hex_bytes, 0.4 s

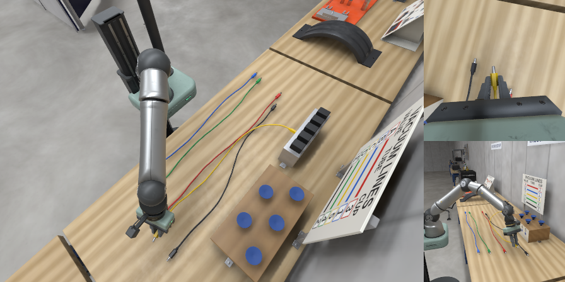R -227 743 85, -15 93 -34, -91 0 41, 16. Base. Camera 822, -5 86 51, 100 6 0

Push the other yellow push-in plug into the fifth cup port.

6C867E72496C7F147EFFF800800800
